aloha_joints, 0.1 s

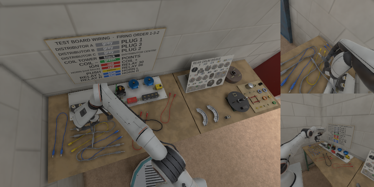R joints -39 60 41 10 94 -111, 534 564 182, -9 -4 -99, -44 90 0, 0, tips 25 51 155, 26 79 158, 10 64 89, -15 62 79, -32 59 72. Torso joints 539. Base. Camera 360 365 989, 43 -14 -89, -9 -99 11
[-0.678, 1.040, 0.709, 0.174, 1.639, -1.932, 0.00, 0.025, 0.051, 0.155, 0.026, 0.079, 0.158, 0.010, 0.064, 0.089, -0.015, 0.062, 0.079, -0.032, 0.059, 0.072, 0.539, 0.000, 0.000, 0.000]

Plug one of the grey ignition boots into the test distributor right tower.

[-0.692, 1.145, 0.520, 0.114, 1.657, -1.872, 0.00, 0.028, 0.074, 0.142, 0.030, 0.058, 0.145, 0.010, 0.064, 0.089, -0.015, 0.061, 0.079, -0.031, 0.059, 0.072, 0.539, 0.000, 0.000, 0.000]
